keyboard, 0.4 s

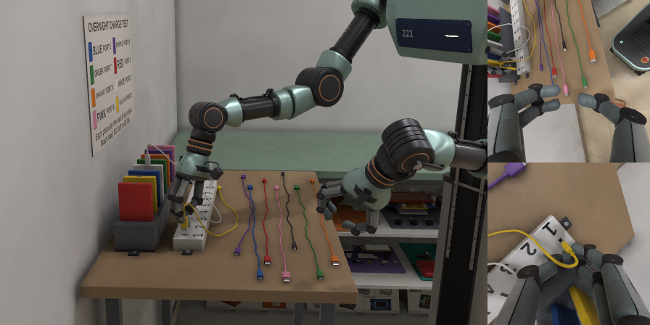R -137 460 1171, -24 94 -24, -57 -33 -75, 0, tips 0 -5 143, 12 11 146, -12 -2 144. L 187 402 1001, -39 78 49, 80 55 -25, 22, tips 0 20 129, 12 -19 130, -12 -19 131. Base. Camera 1398, 0 27 96, 100 -1 0

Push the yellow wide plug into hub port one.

R> d1 f9 L> x1
